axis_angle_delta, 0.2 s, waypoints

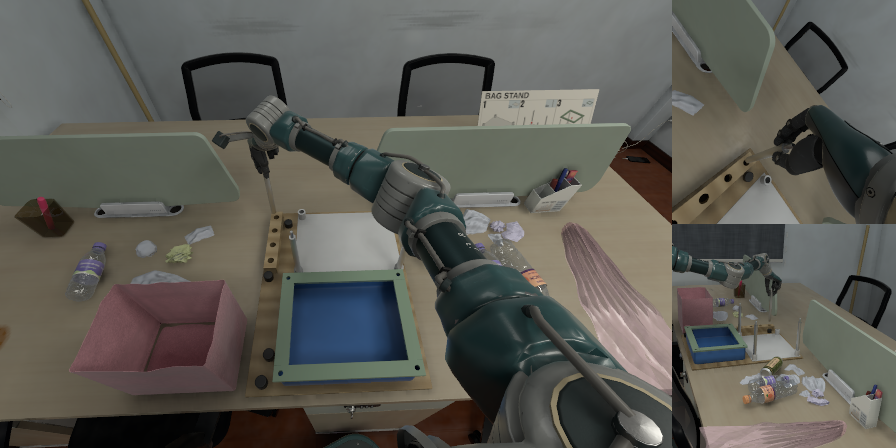R 768 -108 979, 1 1 -100, 100 6 1, 9, tips 16 32 125, 24 54 125, 7 58 126, -10 41 61, -21 40 56. Base. Head -24 49. Camera 127 -35 1469, 60 -27 -76, -41 -91 0

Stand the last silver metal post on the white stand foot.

position: 0.0 0.0 0.0; gripper: 0.0; thumb: 0.0 0.5 -0.1; index: 0.0 -0.2 -0.1; middle: 0.0 -0.4 -0.1; ring: 0.0 0.0 0.0; little: 0.1 0.0 0.0
